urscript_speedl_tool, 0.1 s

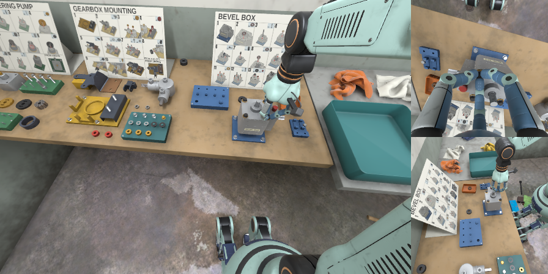R 210 417 349, 0 100 0, -93 0 38, 7, tips 0 -11 146, 10 5 146, -10 6 146. Camera 560, 0 85 53, 100 0 0

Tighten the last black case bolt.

speedl(in_tool([0.000, 0.000, 0.000, 0.01, 0.02, 2.25]), a=5)
rq_move(255)
set_thumb([0.000, 0.000, 0.000])
set_index([0.000, 0.000, 0.000])
set_middle([0.000, 0.000, 0.000])
